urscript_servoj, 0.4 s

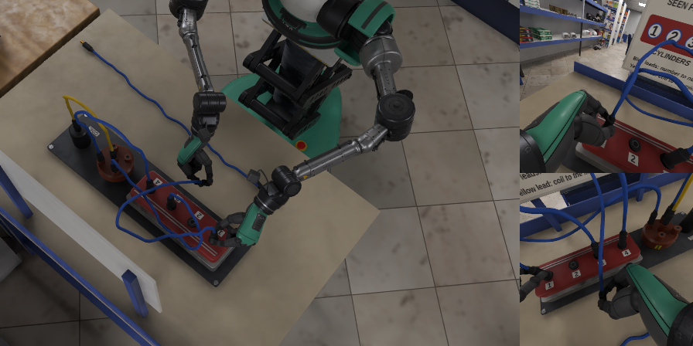R joints 118 0 -98 55 86 -66 115, 681 128 86, 9 65 -75, 71 -58 -41, 3, tips 15 35 125, 15 60 127, 7 45 62, -10 44 55, -22 42 50. L joints 120 48 -109 74 75 -30 96, 781 249 107, 47 -61 -63, -79 -61 0, 3, tips 17 -35 124, 16 -61 126, 6 -45 63, -10 -44 55, -22 -42 51. Torso joints 154. Base. Camera 1178 515 1559, -38 -18 -91, -61 78 10
servoj([2.0619, 0.0053, -1.7023, 0.9583, 1.5094, -1.1575, 2.0050]) # right
rq_move(248) # right
set_thumb([0.015, 0.035, 0.125]) # right
set_index([0.015, 0.060, 0.127]) # right
set_middle([0.007, 0.045, 0.062]) # right
set_ring([-0.010, 0.044, 0.055]) # right
set_little([-0.022, 0.042, 0.050]) # right
servoj([2.1027, 0.8330, -1.9099, 1.2891, 1.3093, -0.5316, 1.6731]) # left
rq_move(248) # left
set_thumb([0.017, -0.035, 0.124]) # left
set_index([0.016, -0.061, 0.126]) # left
set_middle([0.006, -0.045, 0.063]) # left
set_ring([-0.010, -0.044, 0.055]) # left
set_little([-0.022, -0.042, 0.051]) # left
set_torso([0.154])
set_base([0.000, 0.000, 0.0000])

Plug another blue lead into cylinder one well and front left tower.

servoj([2.0611, 0.0023, -1.7025, 0.9533, 1.5096, -1.1574, 2.0025]) # right
rq_move(255) # right
set_thumb([0.016, 0.052, 0.119]) # right
set_index([0.018, 0.040, 0.120]) # right
set_little([-0.021, 0.042, 0.050]) # right
servoj([2.1252, 0.8237, -1.9449, 1.2842, 1.3433, -0.5336, 1.6603]) # left
rq_move(255) # left
set_thumb([0.015, -0.065, 0.110]) # left
set_index([0.021, -0.029, 0.111]) # left
set_little([-0.021, -0.042, 0.050]) # left
set_base([0.000, 0.000, 0.0001])
